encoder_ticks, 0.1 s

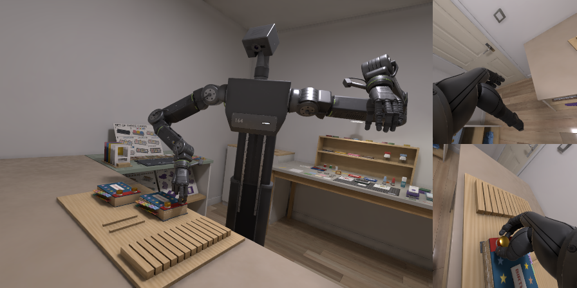R joints -6 65 -45 129 10 -45 46, 322 -212 73, -1 -1 -100, 91 42 -1, 23, tips 11 22 104, 20 56 105, 5 59 105, -8 35 48, -18 35 43. L joints -49 82 72 133 80 -80 36, 395 360 419, 0 0 -100, -100 0 0, 81, tips 13 10 103, 18 -89 104, 3 -90 105, -11 -90 102, -24 -88 86. Torso joints 846. Base. Camera 1102 124 400, -96 -27 -12, -28 95 10
1984,2789,1539,3516,2161,1538,2576,23,11,22,104,20,56,105,5,59,105,-8,35,48,-18,35,43,1496,2986,2863,3557,2959,1135,2458,81,13,10,103,18,-89,104,3,-90,105,-11,-90,102,-24,-88,86,846,0,0,2048

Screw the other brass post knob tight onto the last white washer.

2249,2878,1312,3430,2649,1743,1971,24,11,21,104,20,58,105,5,58,105,-8,33,52,-18,34,46,1496,2986,2864,3557,2960,1135,2458,81,13,10,103,18,-89,104,3,-90,105,-11,-90,102,-24,-88,86,845,0,0,2048
